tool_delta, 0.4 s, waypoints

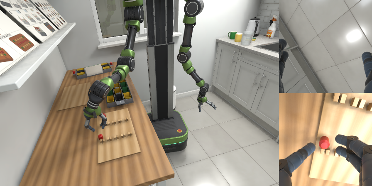R -296 598 635, 0 100 1, 84 0 54, 35, tips 0 -26 145, 12 25 147, -12 25 147. L 563 987 1191, 44 87 -24, -75 50 43, 126, tips 0 75 145, 12 -74 147, -12 -74 147. Base. Camera 1539, -5 53 85, 100 10 0

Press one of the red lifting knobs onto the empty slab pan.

R485493515501499496499t500500500i500500500m500500500 L500500500500500500500 B500500500
